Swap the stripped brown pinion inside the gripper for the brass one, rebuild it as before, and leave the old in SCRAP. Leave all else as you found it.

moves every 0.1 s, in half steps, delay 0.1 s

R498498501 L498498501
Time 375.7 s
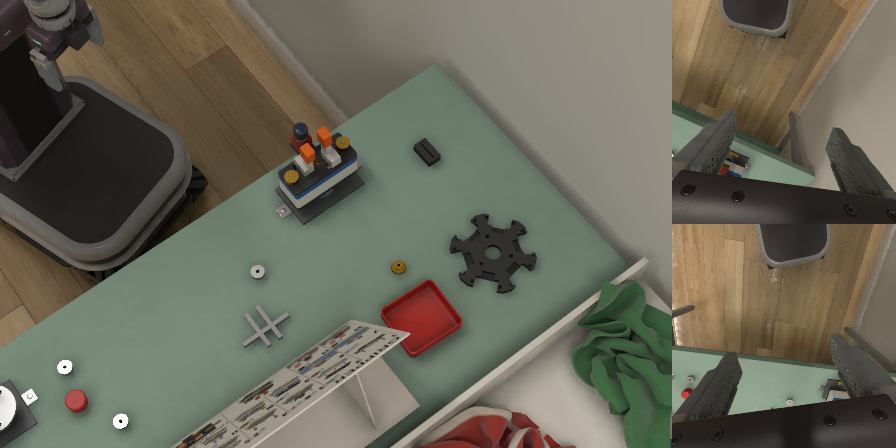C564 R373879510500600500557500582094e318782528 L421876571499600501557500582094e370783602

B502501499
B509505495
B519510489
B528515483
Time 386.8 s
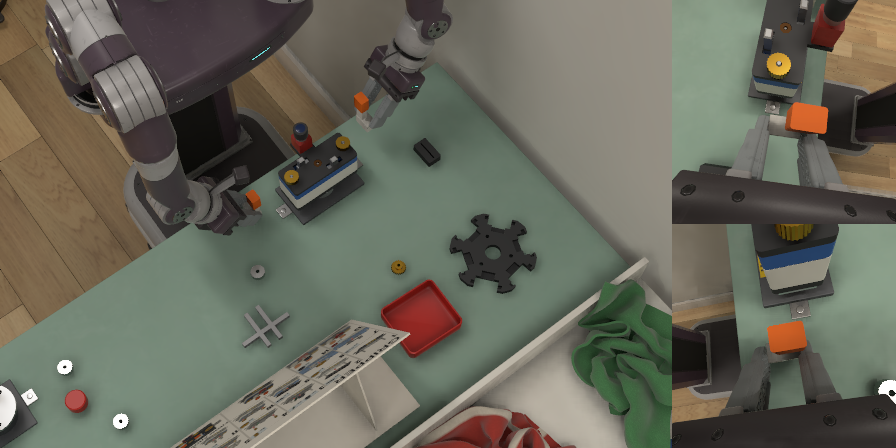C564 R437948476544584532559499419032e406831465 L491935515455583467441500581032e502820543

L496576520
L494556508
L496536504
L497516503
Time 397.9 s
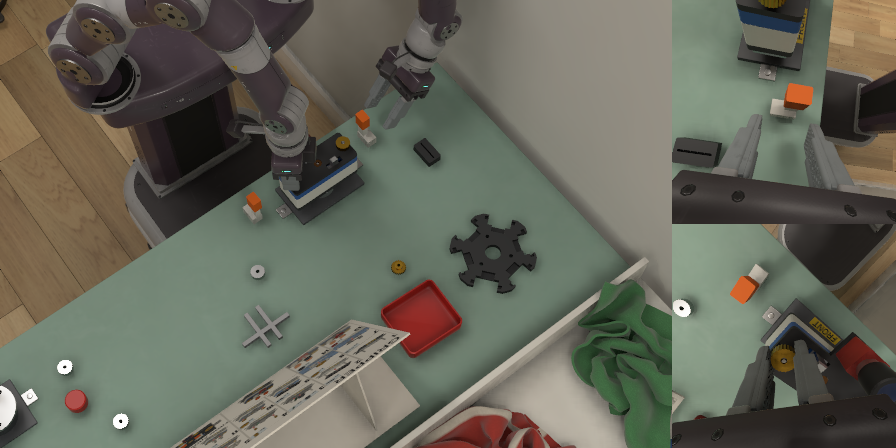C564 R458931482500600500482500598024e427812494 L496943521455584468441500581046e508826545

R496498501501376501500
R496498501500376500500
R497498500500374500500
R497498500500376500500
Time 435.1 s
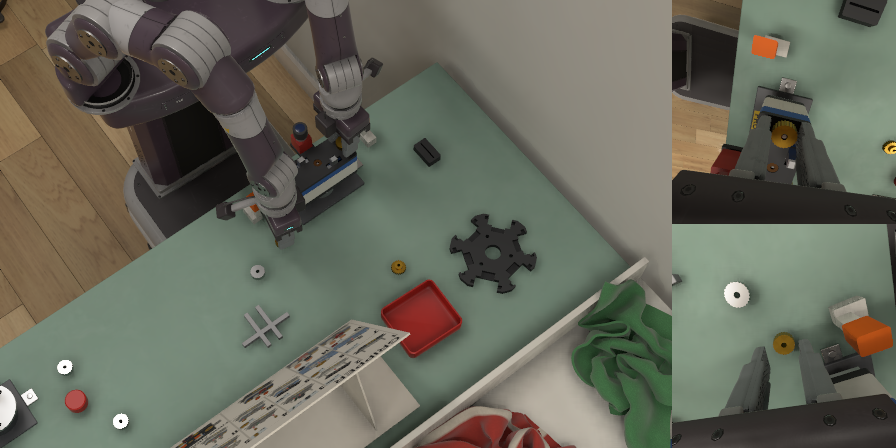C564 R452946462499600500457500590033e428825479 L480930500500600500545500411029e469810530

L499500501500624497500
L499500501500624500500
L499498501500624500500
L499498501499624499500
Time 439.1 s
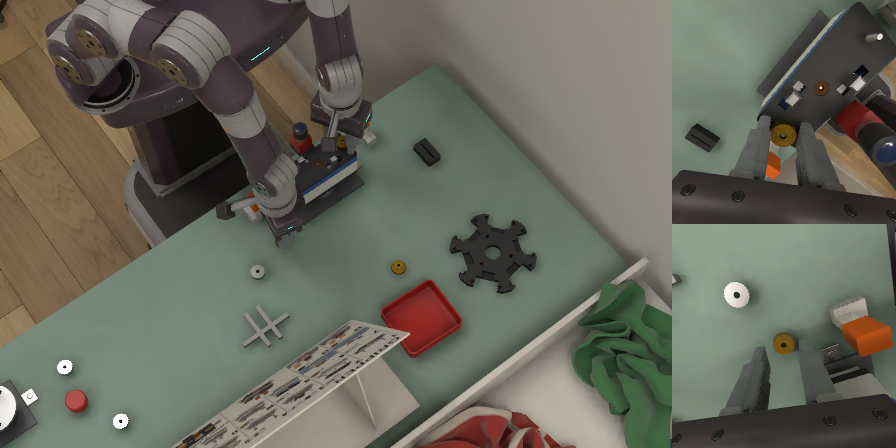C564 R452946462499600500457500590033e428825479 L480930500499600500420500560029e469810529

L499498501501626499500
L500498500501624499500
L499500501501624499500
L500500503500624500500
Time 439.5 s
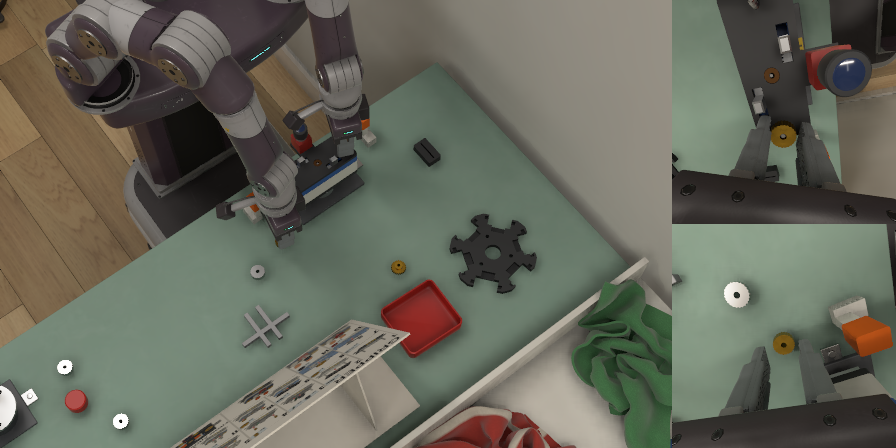C564 R452946462499600500457500590033e428825479 L480930500500600500498500600029e469810529

L499498501500624500500
L499498501500624500500
L499498501500624497500
L499500501500624497500
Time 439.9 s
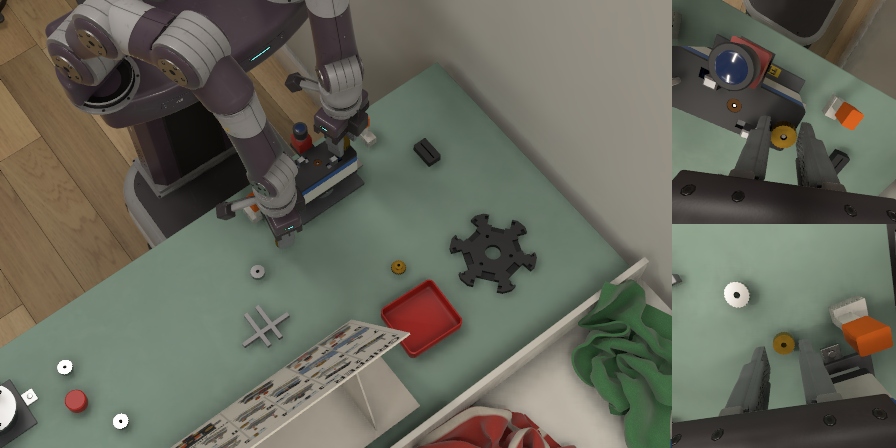C564 R452946462499600500457500590033e428825479 L480930500500600500577500564029e469810529

L499498501501624499500
L499498501501626499500
L500498500500624500500
L500500500500624500500
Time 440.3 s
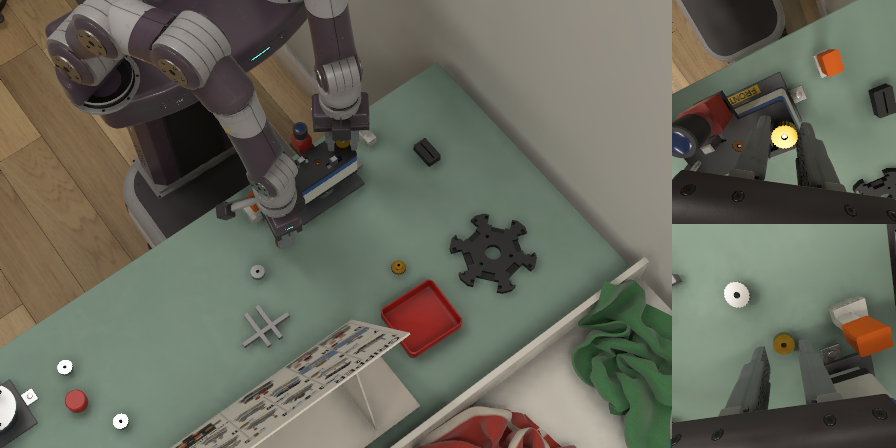C564 R452946462499600500457500590033e428825479 L480930500500600501598500480029e469810529

L500498503499624499500
L499498501500624497500
L499498501500624497500
L499498501500626497500
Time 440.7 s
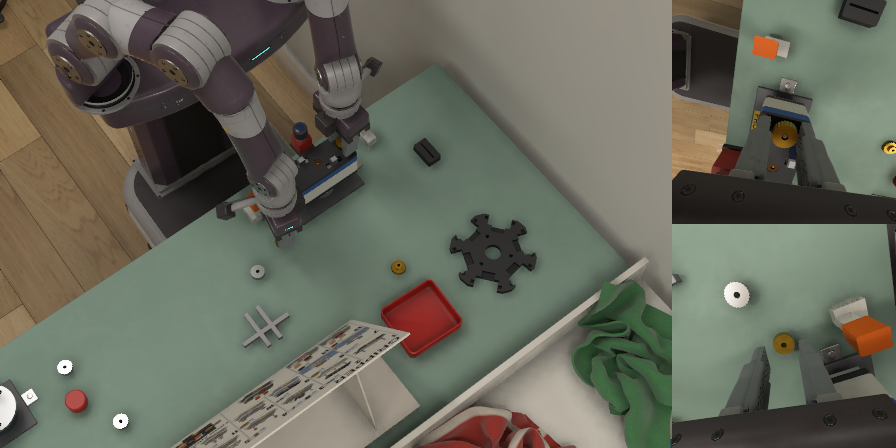C564 R452946462499600500457500590033e428825479 L480930500501600500545500411029e469810529

L499498501500626500500
L500498500500624500500
L500500500499624499500
L499500501500624497500
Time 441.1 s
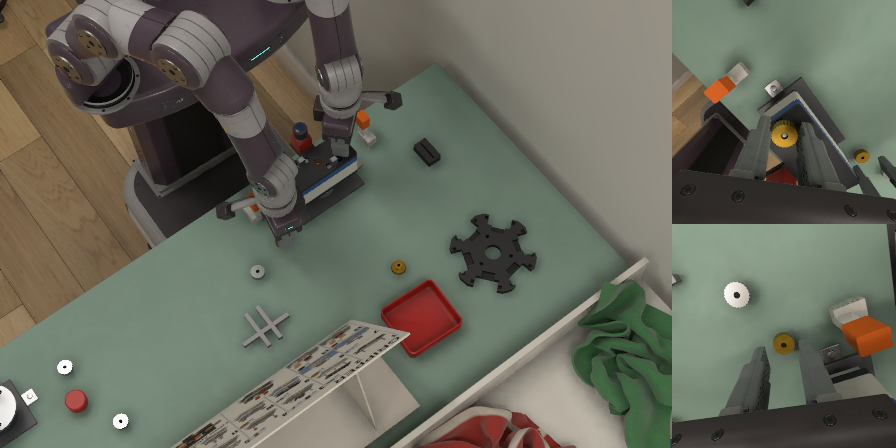C564 R452946462499600500457500590033e428825479 L480930500500600500458500409029e469810529

L499498501500608497491
L499498501500526500500
L499498501499434501500
L499498501499384501500
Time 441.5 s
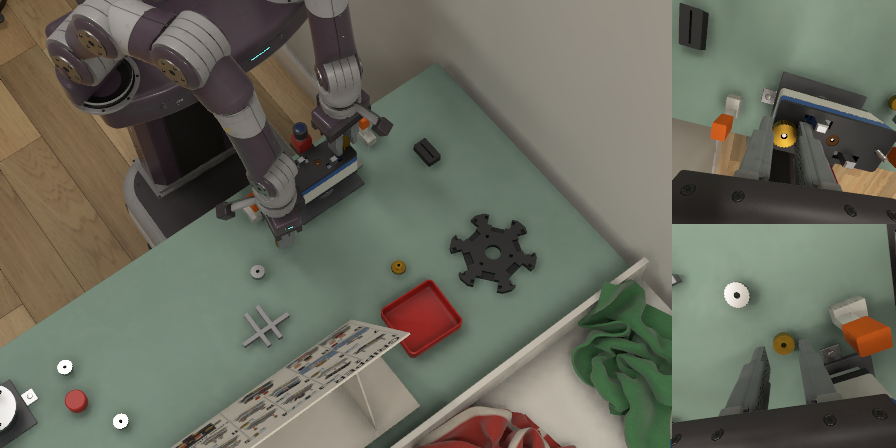C564 R452946462499600500457500590033e428825479 L480930500500600500439500421024e469810529

L499498501499374501500
L500498503499374501494e498504504
L500498503500376503500
L500498503500376503500
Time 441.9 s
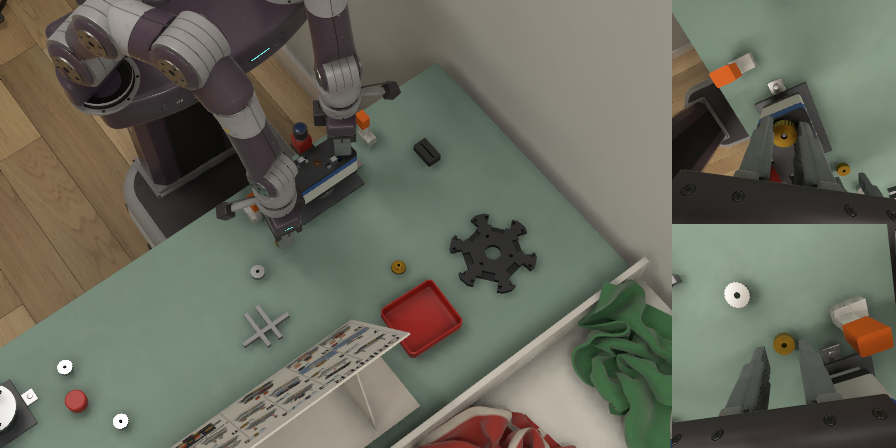C564 R452946462499600500457500590033e428825479 L480930499500600500525500403024e469810530

L500498503500376500500
L500498503500376500500
L500498503499376501500
L498498504499376501500
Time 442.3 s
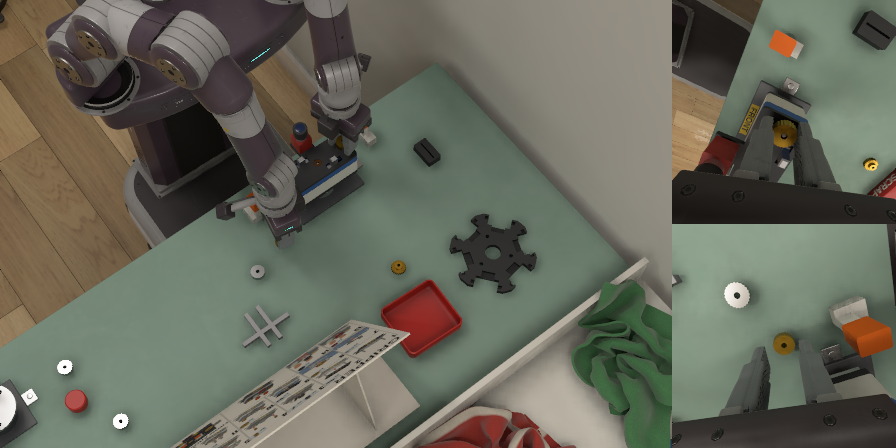C564 R452946462499600500457500590033e428825479 L480930499501600500591499459024e469810530

L498498504500376503500
L498498504500376503500
L498498504500374503500
L498498504501376501500
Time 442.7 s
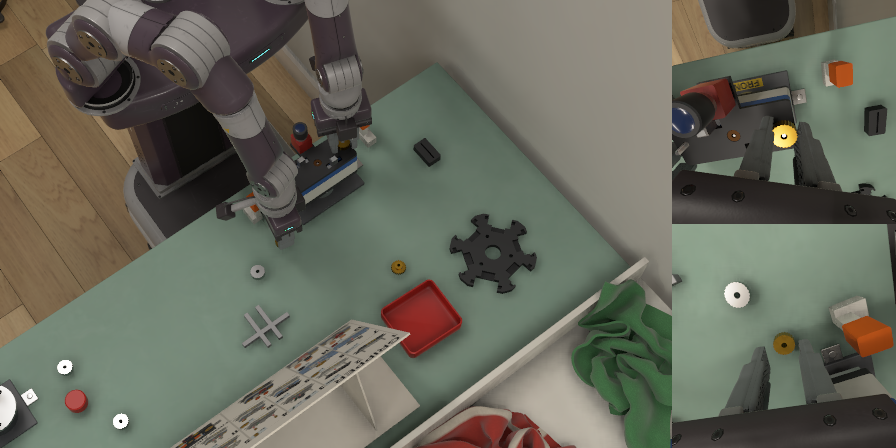C564 R452946462499600500457500590033e428825479 L480930499500600500589500546024e469810530

L497498503501376501500
L497498503499376501500
L497498503499376501500
L497498503499376501500
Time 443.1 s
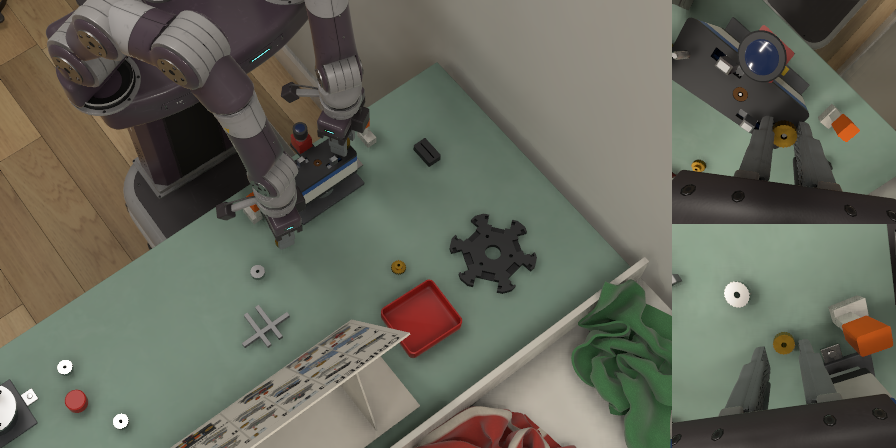C564 R452946462499600500457500590033e428825479 L480930499500600500520500598024e469810529

L497498503500376503500
L497498503499374501500
L497498503499374501500
L499498501499376501500
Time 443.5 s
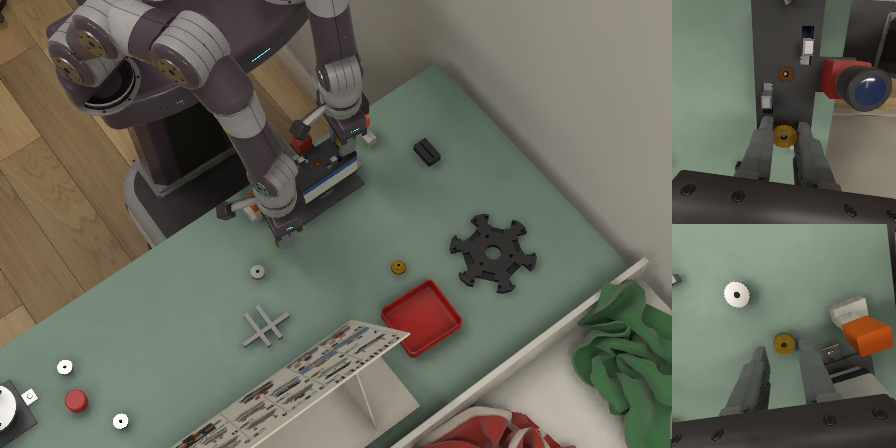C564 R452946462499600500457500590033e428825479 L480930500500600500435500576024e469810530

L499496501500376503500
L499494501500376500500
L499492501500384500500
L499494501500424500500
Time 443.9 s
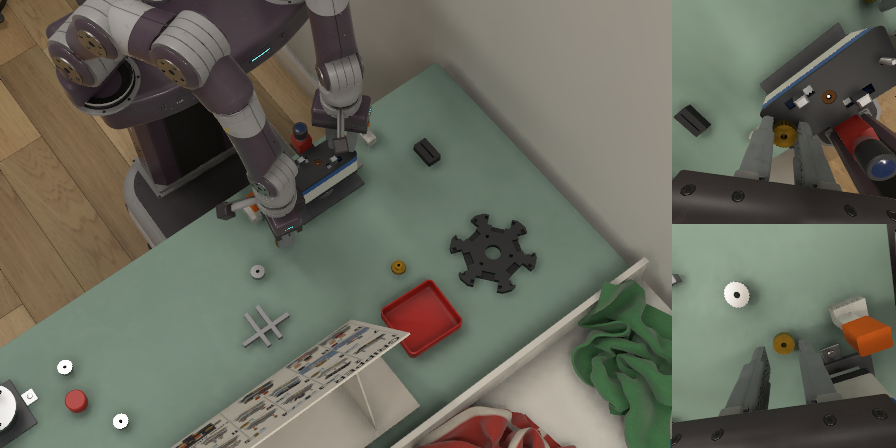C564 R452946462499600500457500590033e428825479 L480929500500600500400500499024e469809530

hold
L499498501500496500500
hold
R499496501500500500511 L499496501
R499486501499504499500 L499486501
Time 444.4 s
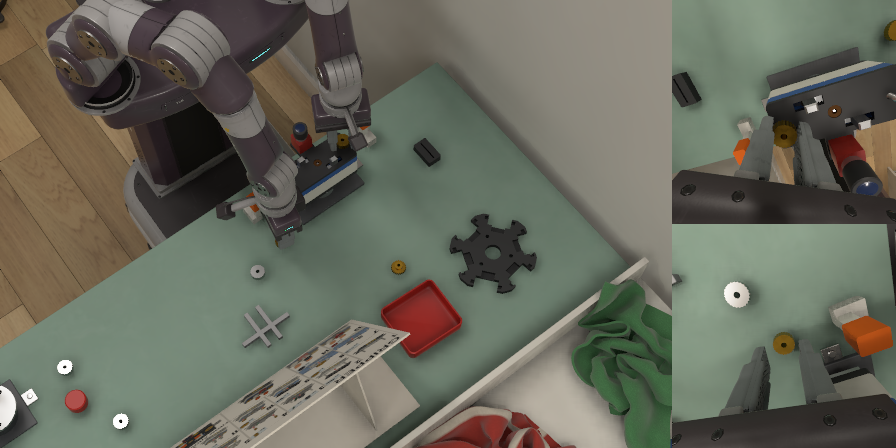C564 R452946462499600500457500590033e428825479 L480929500500600500401500486024e469809530

R497474503499508499500 L501474501500502500500
R494454505499518499500 L508464500500510500500
R491436511500528500500 L520466498500522500500
R488424519499542499500 L540482493500538500500
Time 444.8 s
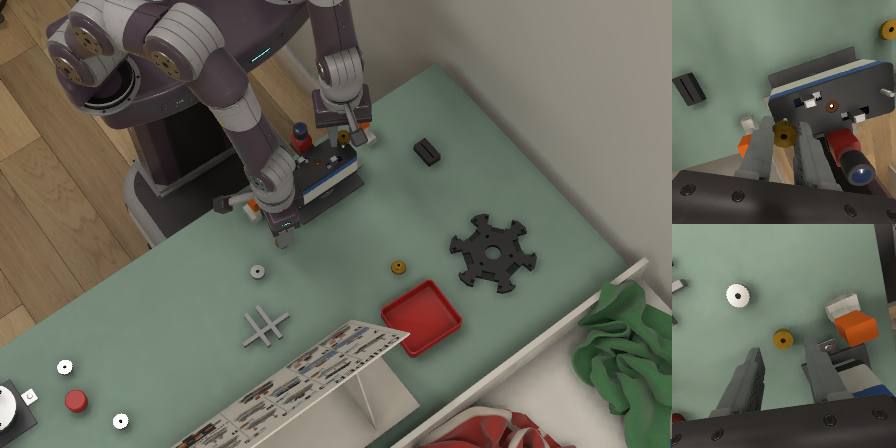C564 R452939463500600499466501594044e424818482 L481924499499600500400499491024e469806534

R486418529499554499500 L554504491501550499500
R490422542499564499500 L560522489500564497500
R492430553499566499500 L557532491500572497500
R498442564500568497500 L553540493499576499500
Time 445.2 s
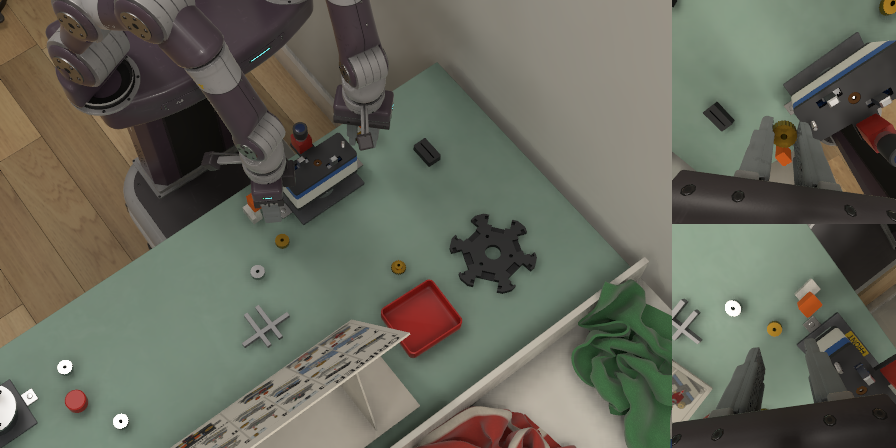C564 R450923469502600498505502600044e414806493 L492925497499600500405499530024e476810530

R507450570499568496500 L547544492499578499500
R516462577499566496500 L543550493499578499500
R523472582502566496500 L538556495500578497500
R529484582502560496500 L531564496499574496500
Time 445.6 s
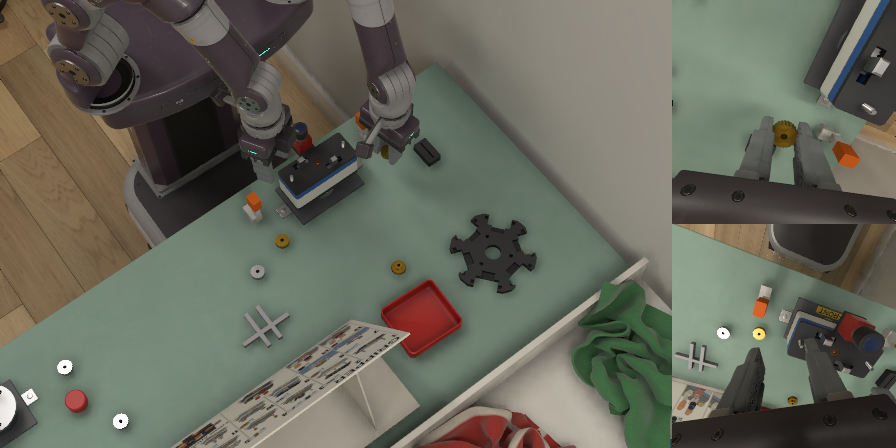C564 R452914484503600495550503586044e409801503 L502935495498600500435499576024e484819524

R535494579502554496500 L526570496497568497500
R532510568502542496500 L516568496499550499500
R527524551502528496500 L507562499499532499500
R517540528503516497500 L500546500
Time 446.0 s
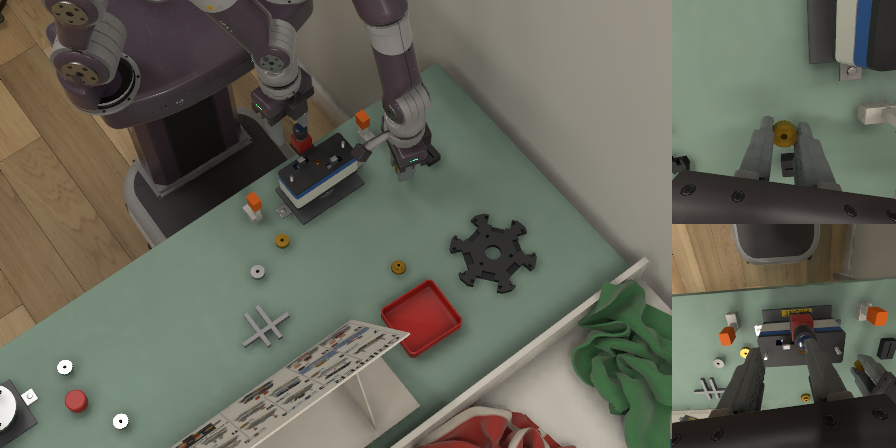C564 R460914498504600493577501564044e414803509 L507949494499600501472499596024e490830518

R507550510 L497528500499504499510
R501546501501502499500 L496512501500500500509
R500532500
R500516500 L499490501
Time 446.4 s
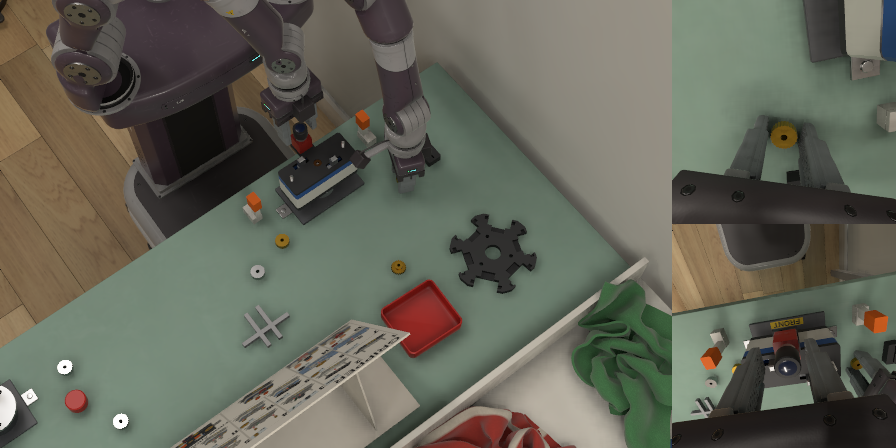C564 R461923500504600494580500560044e420808508 L507955494499600500476500597033e491833517

L499480501
L499468501
L497462500
L497464500
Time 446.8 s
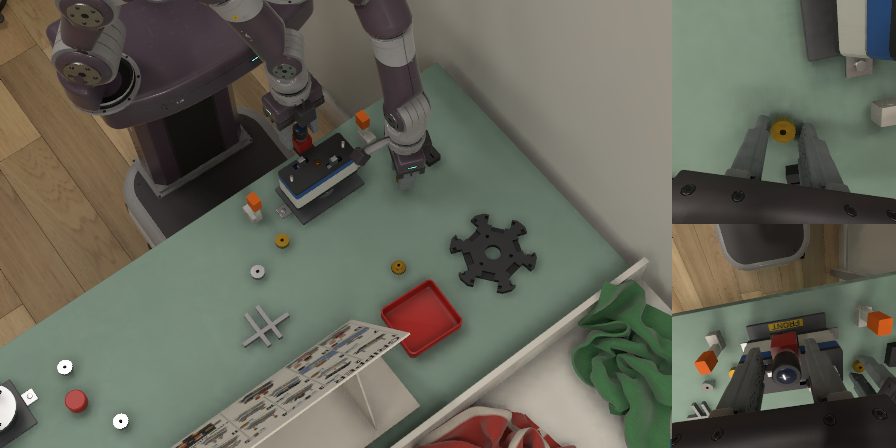C564 R462925500505600494580500560044e421808508 L507950495499600500476500597033e490828519

L499474501
L500486500
hold
hold
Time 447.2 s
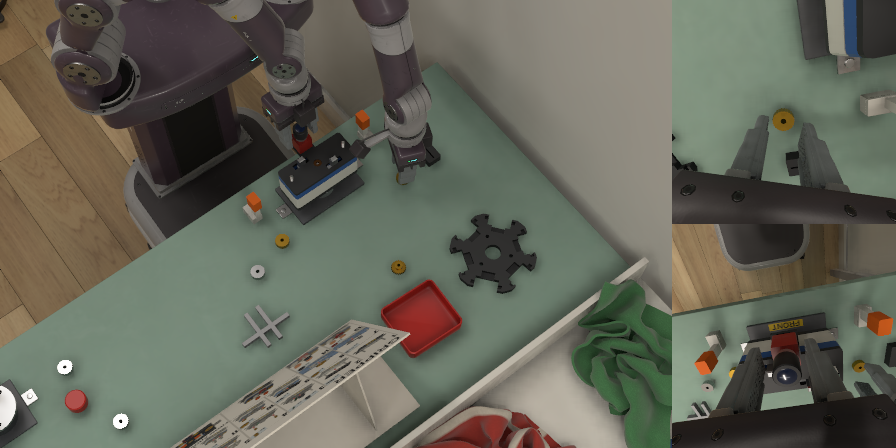C564 R462925500505600494580500560044e421808508 L507946494499600500476500597033e489826520

R499508501503500503500
R501522501507500505500
R503536500507502505500
R501540499
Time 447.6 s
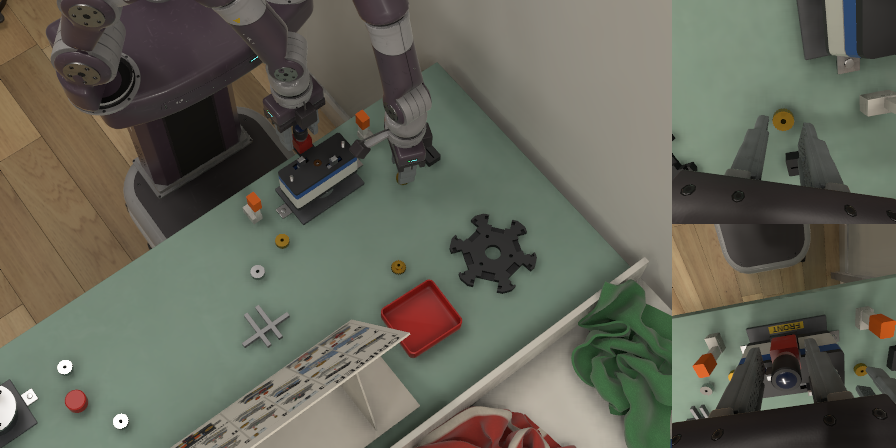C564 R462928500502600497580500560044e425811507 L507946494499600500476500597033e489826520

R500532500501500501500
R500518500
R497508500
hold
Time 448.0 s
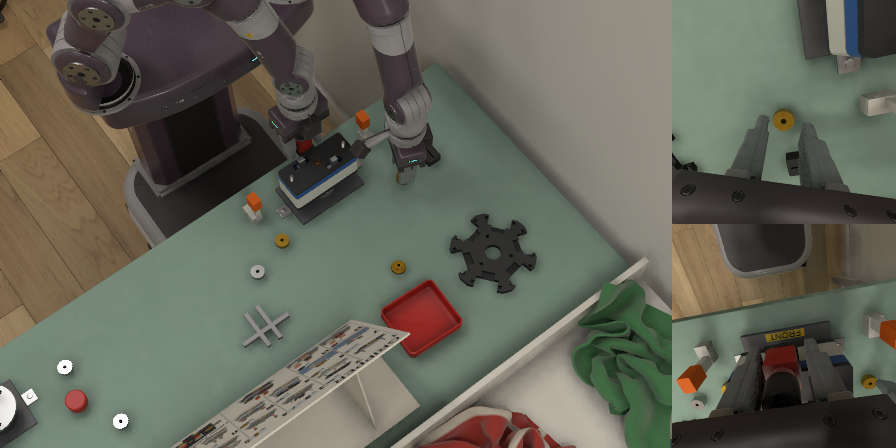C564 R462934500501600498580500560044e429815506 L507946494499600500476500597033e489826520

hold
R499498501500500500460
R499498501500500500460
R499498501500500500468
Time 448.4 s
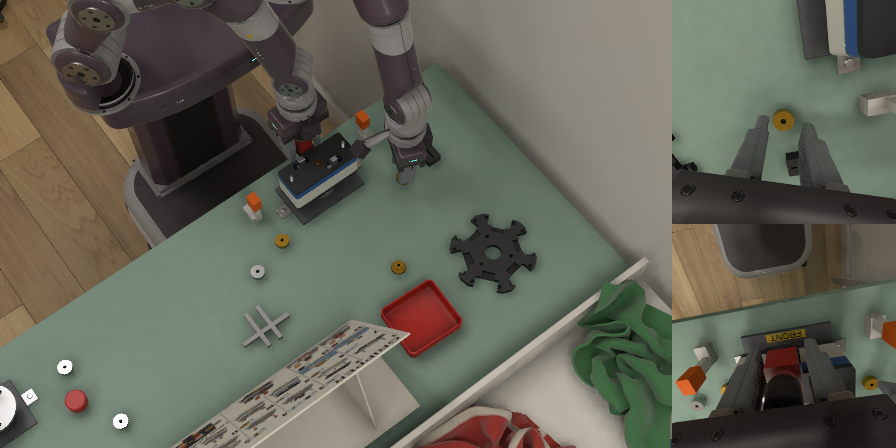C564 R462934500501600498580500560032e429815506 L507946494499600500476500597033e489826520

hold
hold
R499488501
R499476501
R499466501503500500500
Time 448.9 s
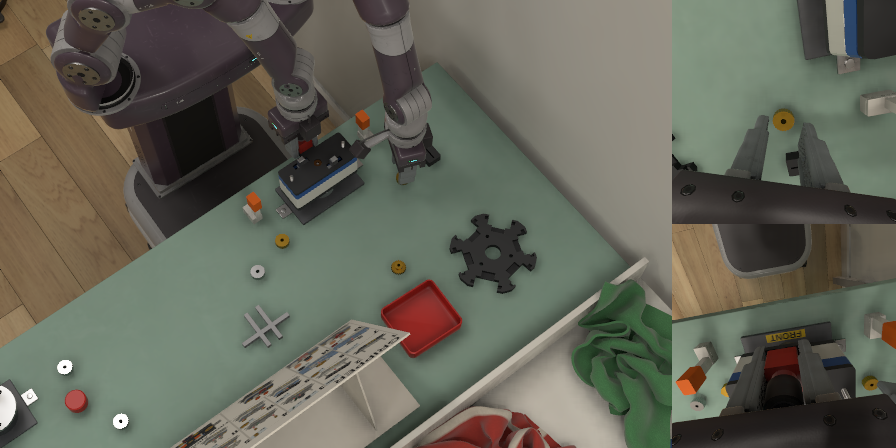C564 R462933500501600498580500560031e427814506 L507946494499600500476500597033e489826520

R499460501
R499450501501500501500
R497446503 L499496501500500500490
R493444501 L496486501500502500500
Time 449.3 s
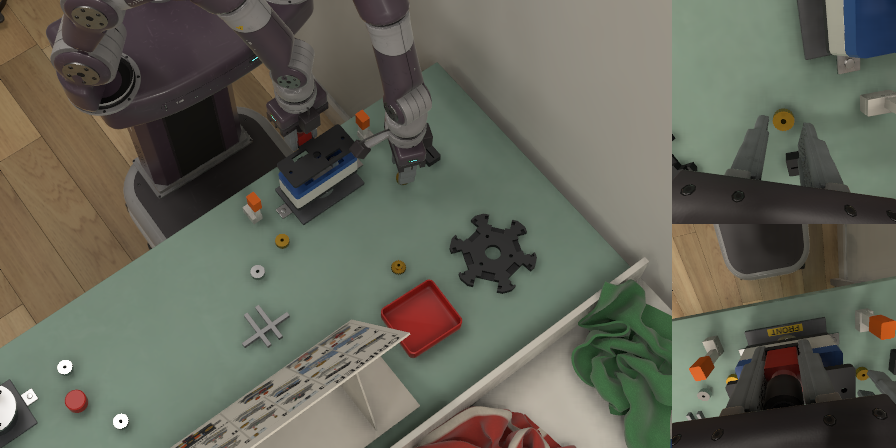C564 R462924500501600500580500560031e421808507 L507946494499600500476500597027e489826520

R483450499 L493474501
R462462494 L483458499499504499500
R438480489 L470444497500506500500
R416496476 L449432495501510499500
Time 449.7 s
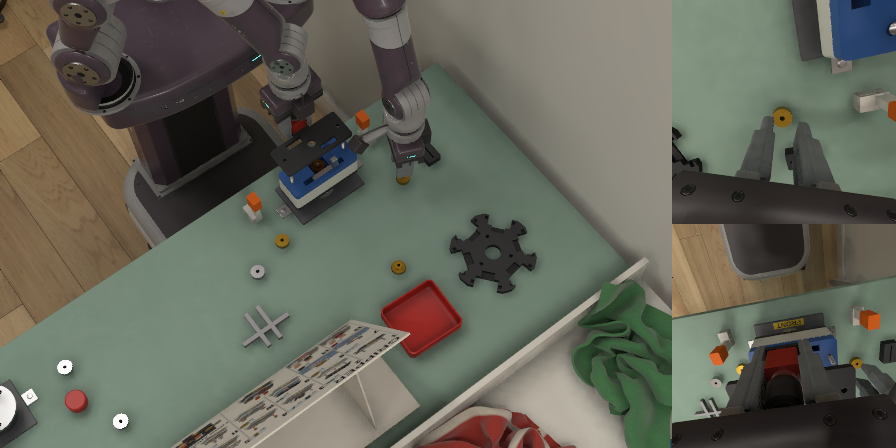C564 R457915499501600500580500560031e412802507 L505940494499600499478500598023e485820523

R403508464e455482487 L429428494501514499500
R402516452e466486477 L413434493500516500500e435454530
R411522441 L407446493500516503500
R420528430 L403460491500516503500
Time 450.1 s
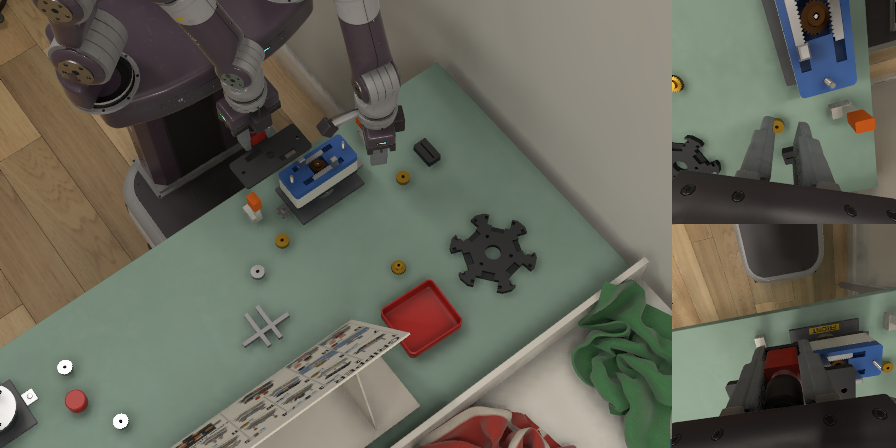C564 R438917491501600501580499560031e404799503 L490926493501600500488500599023e472810529

R428528424 L404472493501514501500
R441526426 L415492493501510501500
R458522436 L435510494500508503500
R474516451 L460522498
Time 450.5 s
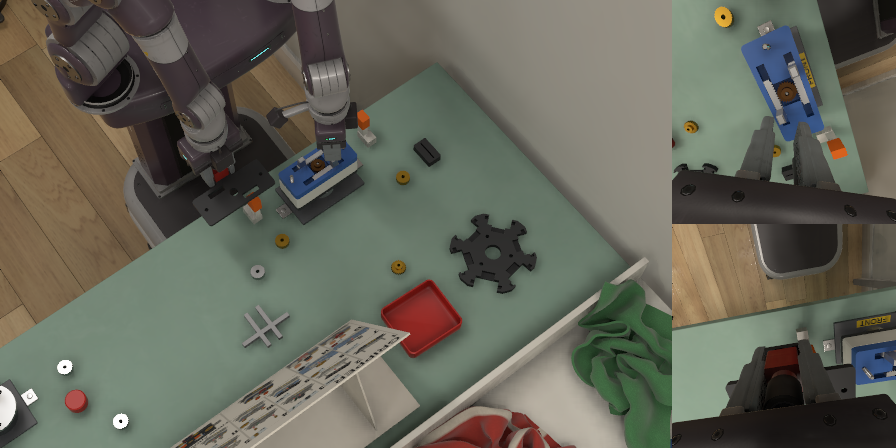C564 R424923477501600501580499560031e402802493 L472922492501600500496500600023e463808530

R486510467499500501500 L482522501500502503500
R494504484 L493514501
hold
hold
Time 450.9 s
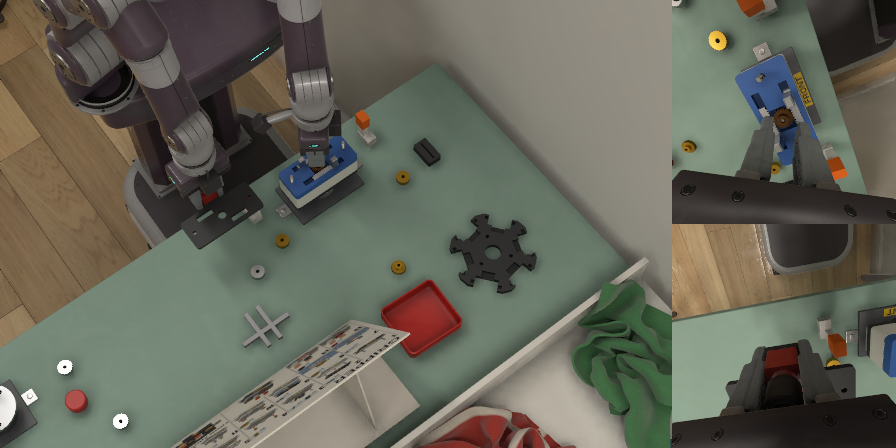C564 R422925471500600500580500560031e402803490 L468926491500600500498500600023e462809528

hold
hold
hold
R503498503
hold
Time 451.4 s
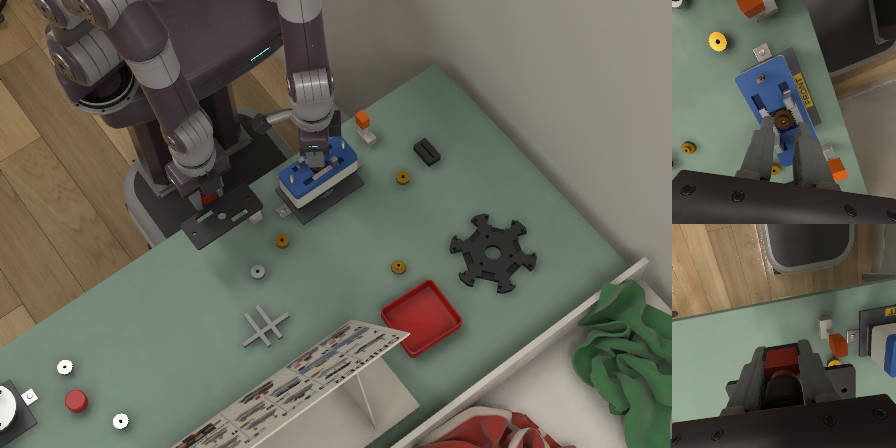C564 R422925471500600500580500560031e402803490 L468926491500600500498500600023e462809528

hold
hold
L500508503
L501516501
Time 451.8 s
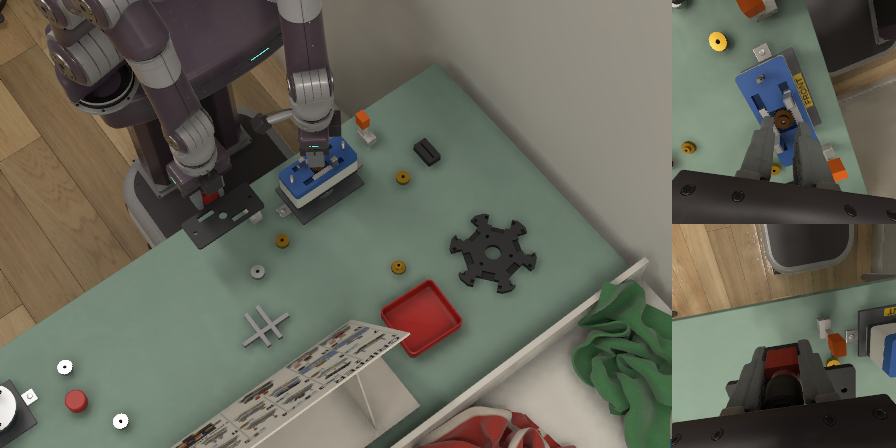C564 R422925471500600500580500560031e403803490 L468927491500600500498500600023e462810528

L501524501
L501528501
L500522503
L500514503
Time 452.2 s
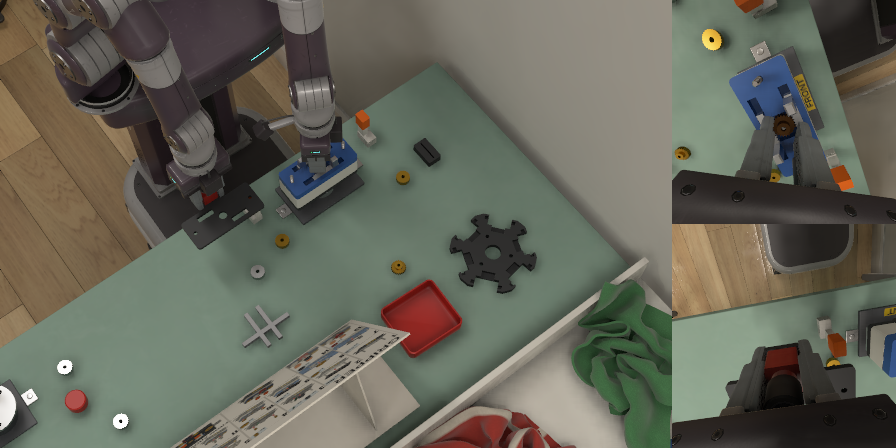C564 R422925471500600500580500560031e403803490 L469932491499600500498500600023e463813524

hold
hold
L499498501
L499498501500500500477
hold
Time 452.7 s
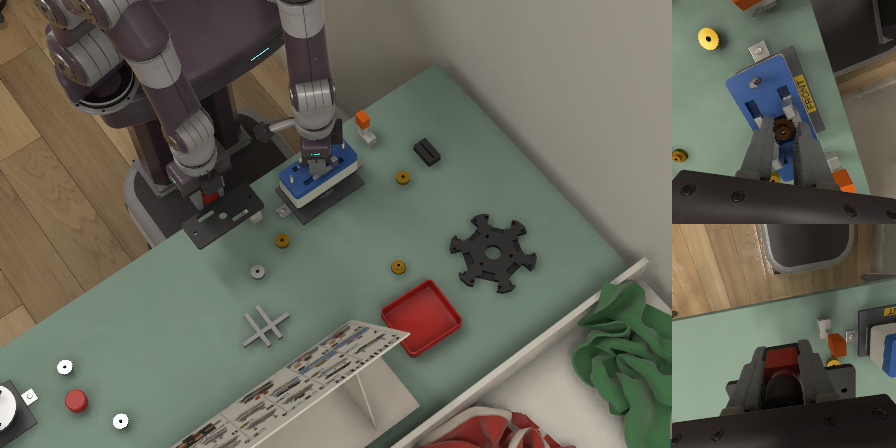C564 R422925471500600500580500560031e403803490 L469933492499600500498500600023e463813524

hold
hold
L500492503
L500482503
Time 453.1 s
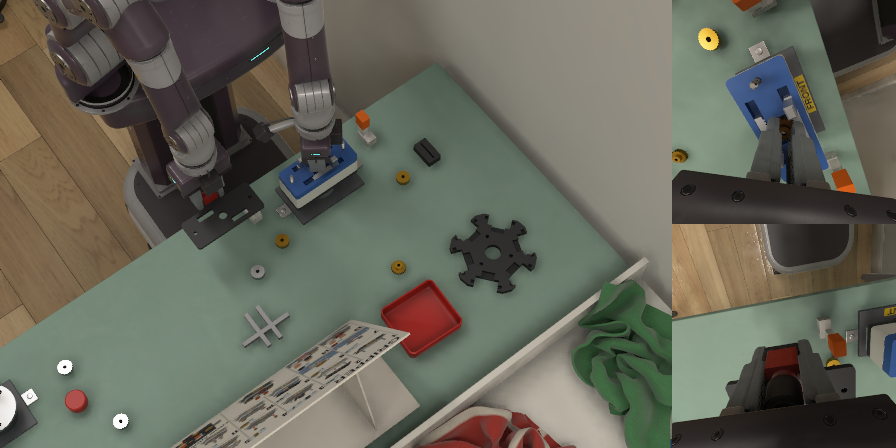C564 R422925471500600500580500560031e403803490 L469932492499600500498500600012e463813524

L499466501
L499454501
L504450496500502500500
L512456484499504499500
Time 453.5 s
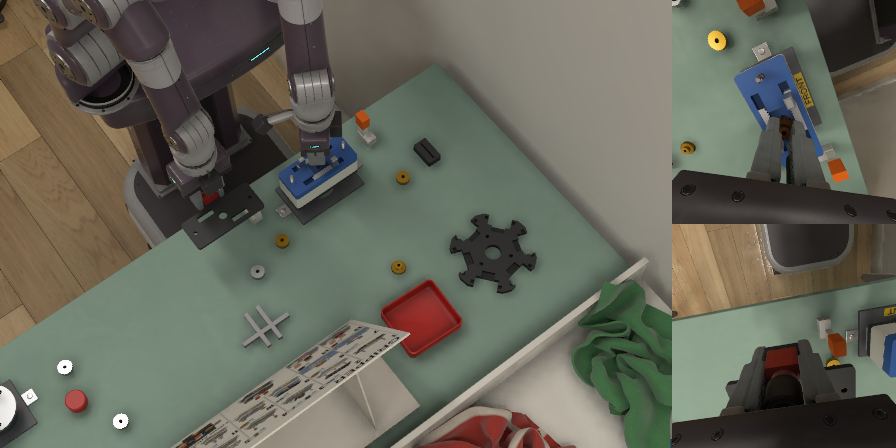C564 R422925471500600500580500560031e403803490 L469924491499600500498500600012e463808529

L524470464499508499500
L539488442497512497500
L552502423494516497500
L559510414493520495500
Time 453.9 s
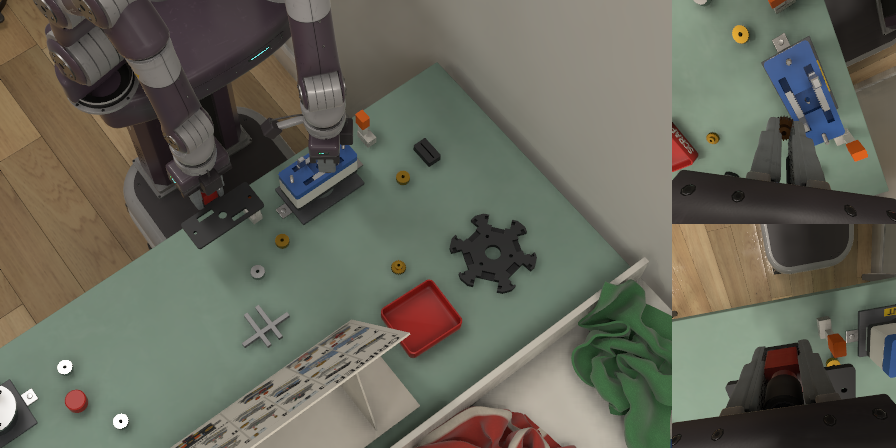C564 R422925471500600500580500560031e403803490 L476921480500600498506502600012e466810525

L564516410492524494500
L564520410489528494500
L564522410488528492500
L562524408489530491500
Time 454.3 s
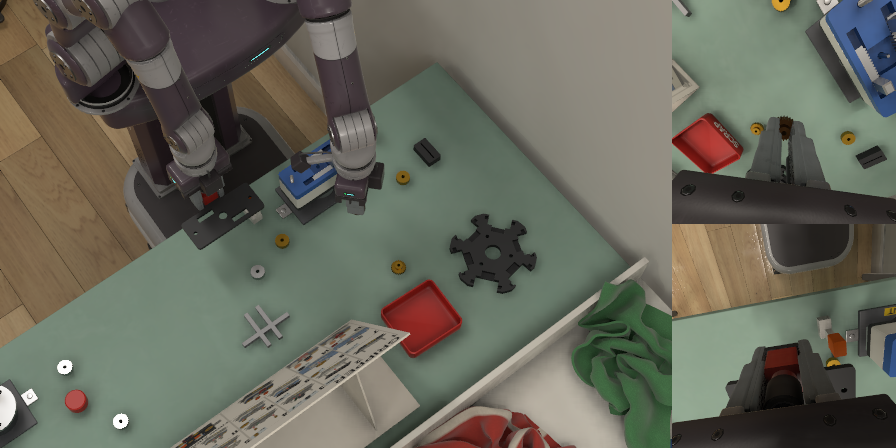C564 R422925471500600500580500560031e403803490 L489925461503600493525507597012e472820514

L562528408489530491500
L564530410489528491500
L564530412490526492500
L561534412492524491500
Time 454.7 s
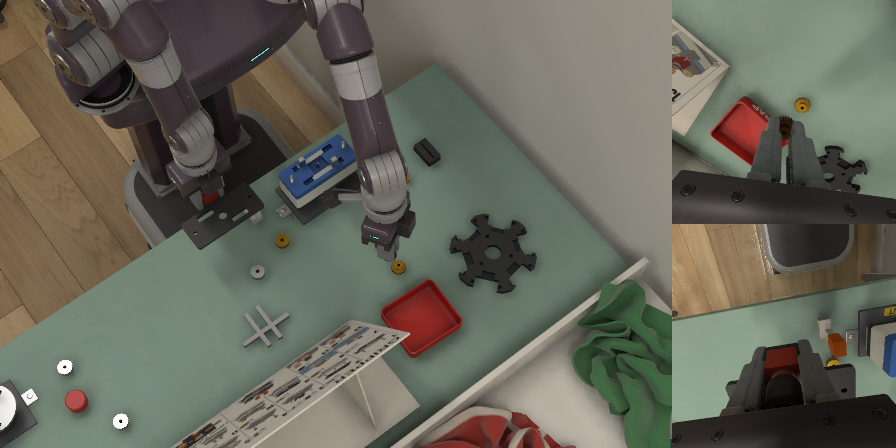C564 R422925471500600500580500560031e402803490 L502932442505599487544510589012e479835503

L555536420492520491500
L547538433493516493500
L533534451493510495500
L520530471494506497500
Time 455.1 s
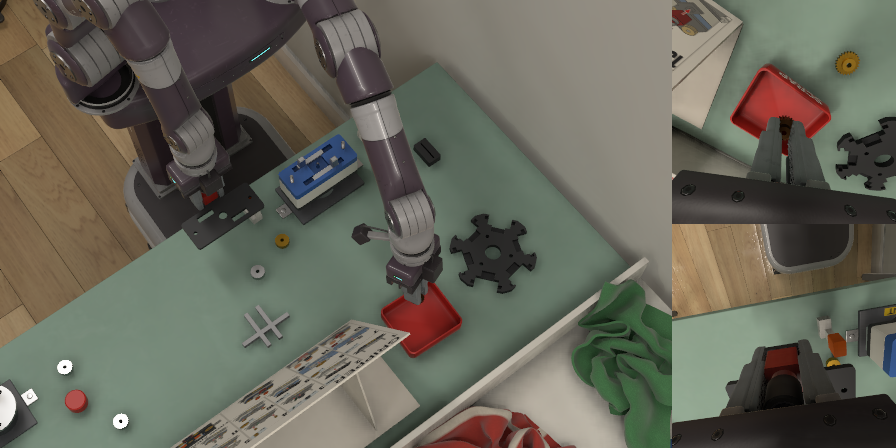C564 R422925471500600500580500560031e402803490 L512939427507598483555511583012e484854496

L508520488
hold
hold
L500498503
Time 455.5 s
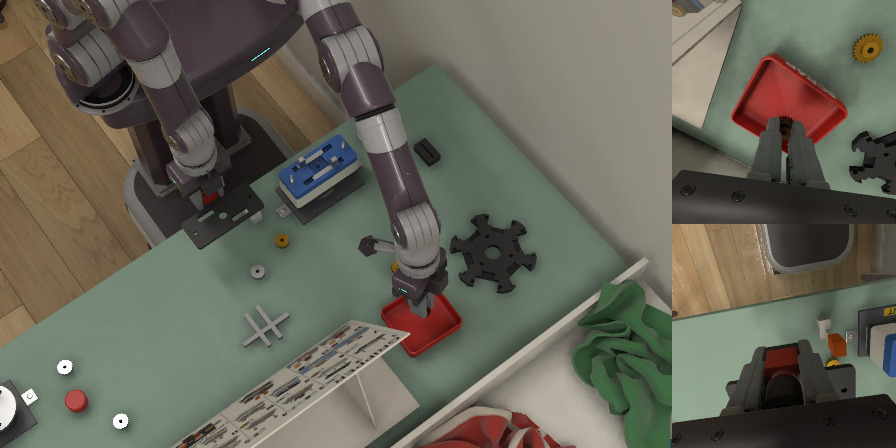C564 R422925471500600500580500560031e402803490 L513942425508598481556512582012e485857495

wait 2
L499508501
L496520501
L496534501
L496538501
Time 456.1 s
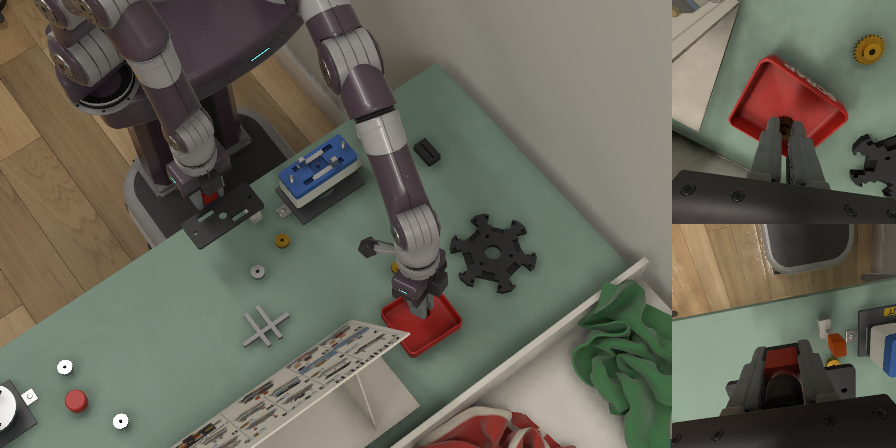C564 R422925471500600500580500560031e402803490 L513945425507598481556511582012e485861495

L497532503
L499520501500500500511
L500508503
hold
